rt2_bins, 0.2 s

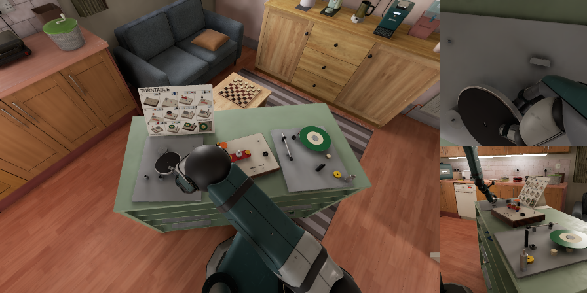R 197 623 72, 8 98 -20, 12 -21 -97, 6, tips 17 39 123, 24 61 125, 10 59 125. Base. Head 32 58. Camera -1 210 903, 45 28 -85, 53 -85 0

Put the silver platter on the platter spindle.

0 126 124 131 143 122 131 255 128 128 128 128 128 128 128 128 128 128 128 128 128 128
